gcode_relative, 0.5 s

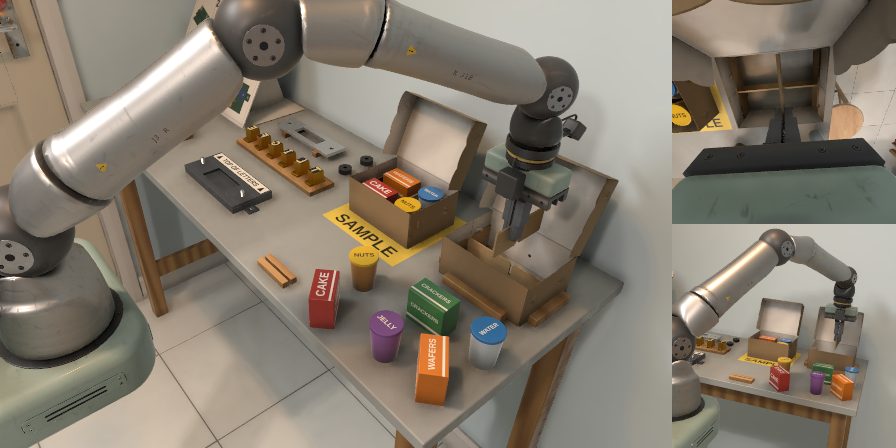R 624 -310 122, 0 0 -100, 0 -100 0, 2. Base. Camera 11 -663 610, 50 64 -59, 79 -62 0

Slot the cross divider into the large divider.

G91 G1 X0.8 Y-0.3 Z-31.4 A0.1 B-0.4 C0.0 S0.0
